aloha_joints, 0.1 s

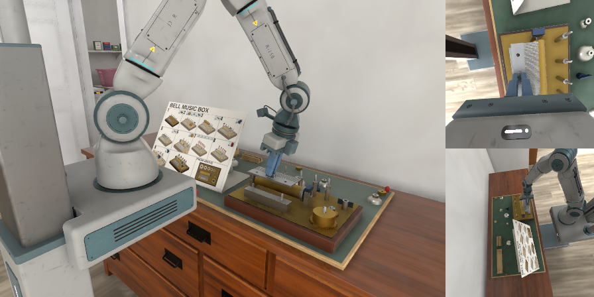R joints 29 29 -14 122 29 43 28, 382 -213 155, 3 27 -96, 100 -7 1, 7. Torso joints 611. Base. Camera -273 -589 462, 72 62 -31, 65 -76 0
[0.505, 0.507, -0.247, 2.133, 0.512, 0.752, 0.487, 0.06, 0.611, 0.000, 0.000, 0.000]

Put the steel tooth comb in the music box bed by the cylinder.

[0.528, 0.537, -0.229, 2.163, 0.524, 0.703, 0.425, 0.01, 0.611, 0.000, 0.000, 0.000]
